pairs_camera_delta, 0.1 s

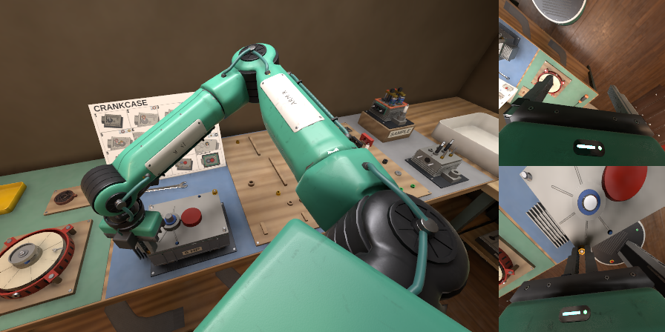R -243 195 523, 1 74 68, 100 6 -7, 12. L -517 158 77, 0 74 67, -66 51 -56, 110. Base. Head -49 42. Camera 598, 0 -74 -67

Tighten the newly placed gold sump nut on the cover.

R: position x=+0 y=+0 z=+1 rotation rx=+0.4 ry=+16.0 rz=+15.2 grip=-12 | L: position x=+0 y=+0 z=+0 | base forward=+0 left=+0 turn_left=+0.0 | head pan=+0.2 tilt=+0.0
